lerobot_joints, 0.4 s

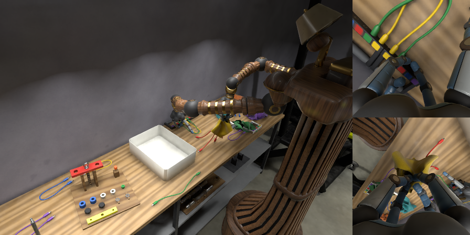R joints 7 89 -95 114 86 -86 100, 453 155 246, 1 0 -100, 99 13 1, 6, tips 0 -7 178, 13 4 179, 0 19 170, -14 4 179. L joints 42 75 -106 66 95 -62 30, 802 289 25, 3 -24 -97, -99 -13 0, 163, tips 0 149 154, 11 -4 179, 0 -34 132, -10 0 179. Torso joints 398. Base. Camera -479 1331 1170, 66 -52 -54, -59 -81 5
{"right_j1.pos": 6.8, "right_j2.pos": 89.0, "right_j3.pos": -95.2, "right_j4.pos": 114.1, "right_j5.pos": 86.3, "right_j6.pos": -85.5, "right_j7.pos": 100.2, "right_grip.pos": 3, "right_thumb_x.pos": 0.0, "right_thumb_y.pos": -6.6, "right_thumb_z.pos": 177.9, "right_index_x.pos": 13.4, "right_index_y.pos": 3.8, "right_index_z.pos": 178.9, "right_middle_x.pos": -0.3, "right_middle_y.pos": 18.9, "right_middle_z.pos": 169.8, "right_ring_x.pos": -14.4, "right_ring_y.pos": 4.1, "right_ring_z.pos": 179.4, "left_j1.pos": 41.9, "left_j2.pos": 75.3, "left_j3.pos": -105.9, "left_j4.pos": 66.3, "left_j5.pos": 94.6, "left_j6.pos": -62.0, "left_j7.pos": 30.2, "left_grip.pos": 84, "left_thumb_x.pos": 0.0, "left_thumb_y.pos": 148.8, "left_thumb_z.pos": 154.5, "left_index_x.pos": 10.8, "left_index_y.pos": -4.2, "left_index_z.pos": 179.1, "left_middle_x.pos": 0.1, "left_middle_y.pos": -34.2, "left_middle_z.pos": 132.3, "left_ring_x.pos": -10.1, "left_ring_y.pos": 0.0, "left_ring_z.pos": 179.2, "t1.pos": 397.9, "forward.pos": 0.0, "left.pos": 0.0, "turn_left.pos": 0.0}

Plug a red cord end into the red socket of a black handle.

{"right_j1.pos": 7.1, "right_j2.pos": 89.3, "right_j3.pos": -94.7, "right_j4.pos": 114.3, "right_j5.pos": 87.3, "right_j6.pos": -86.1, "right_j7.pos": 99.1, "right_grip.pos": 0, "right_thumb_x.pos": 0.0, "right_thumb_y.pos": 22.5, "right_thumb_z.pos": 155.1, "right_index_x.pos": -31.4, "right_index_y.pos": -0.3, "right_index_z.pos": 141.5, "right_middle_x.pos": -0.2, "right_middle_y.pos": -0.6, "right_middle_z.pos": 157.5, "right_ring_x.pos": 32.1, "right_ring_y.pos": 0.3, "right_ring_z.pos": 142.0, "left_j1.pos": 41.9, "left_j2.pos": 75.3, "left_j3.pos": -105.9, "left_j4.pos": 66.4, "left_j5.pos": 94.6, "left_j6.pos": -62.0, "left_j7.pos": 30.2, "left_grip.pos": 84, "left_thumb_x.pos": 0.0, "left_thumb_y.pos": 148.9, "left_thumb_z.pos": 154.4, "left_index_x.pos": 10.4, "left_index_y.pos": -4.1, "left_index_z.pos": 178.8, "left_middle_x.pos": 0.1, "left_middle_y.pos": -34.3, "left_middle_z.pos": 132.2, "left_ring_x.pos": -10.0, "left_ring_y.pos": -0.2, "left_ring_z.pos": 179.2, "t1.pos": 397.9, "forward.pos": 0.1, "left.pos": 0.0, "turn_left.pos": 0.0}
